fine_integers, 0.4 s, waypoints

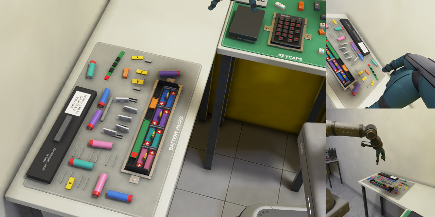R 376 -245 313, 0 0 -100, 100 0 0, 61, tips 13 -11 103, 13 89 104, 5 36 64. Base. Camera 498 619 1049, 2 -61 -80, -100 -6 1
37582,-24472,31283,22165,22210,6,6055,1273,-1057,10323,1304,8876,10393,504,3641,6386,0,0,0

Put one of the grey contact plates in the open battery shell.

37569,-24440,31289,22153,22199,19,6065,1258,-1031,10331,1293,8894,10417,489,3629,6312,4624,-1138,-200
